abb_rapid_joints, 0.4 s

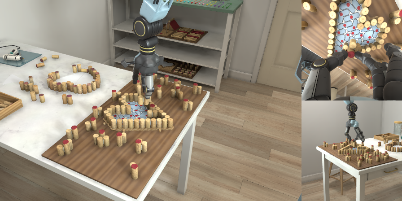R joints 24 52 -7 103 11 24 33, 635 -330 141, 1 -3 -100, 33 -94 3, 17, tips 0 -23 176, 30 95 176, 0 18 178, -30 103 173. Torso joints 652. Camera 534 640 722, 7 -84 -54, -99 -10 2
MoveAbsJ [23.6,52.2,-7.4,102.7,11.0,24.4,32.7], vmax, fine, tool0;
g_MoveTo 17.1;
Set_thumb [0.0,-22.7,175.7];
Set_index [30.3,95.0,175.9];
Set_middle [0.0,17.7,177.9];
Set_ring [-30.3,103.1,173.3];
Set_torso [651.7];

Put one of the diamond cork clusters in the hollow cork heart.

MoveAbsJ [25.6,54.0,-5.9,101.2,11.6,25.1,31.4], vmax, fine, tool0;
g_MoveTo 2.2;
Set_thumb [0.0,-16.7,173.9];
Set_index [30.3,94.9,175.9];
Set_middle [0.0,8.5,175.1];
Set_ring [-30.3,108.1,169.9];
